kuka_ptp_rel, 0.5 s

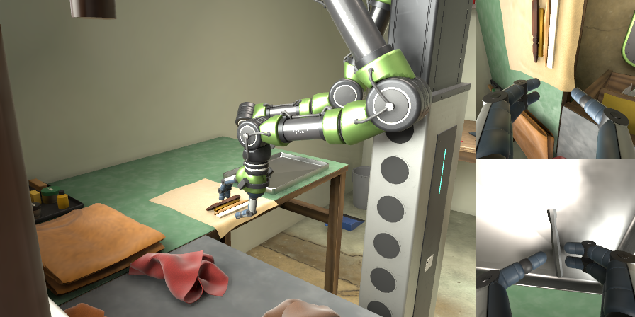R joints -22 10 71 -40 -87 -80, 505 -127 19, 0 0 -100, -28 96 0, 24, tips 0 -21 129, 12 20 130, -12 20 131. L joints 8 -42 121 0 -79 -8, 272 234 72, 64 0 -77, -77 1 -64, 48, tips 0 33 146, 12 -32 147, -12 -32 146. Torso joints 715. Base. Camera -468 974 534, 66 -68 -30, -72 -69 -1

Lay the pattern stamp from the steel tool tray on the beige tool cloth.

R: PTP_REL {A1 0.01, A2 0.59, A3 -1.91, A4 -0.08, A5 1.03, A6 0.85}
R: GRIP(24.1)
L: GRIP(48.3)
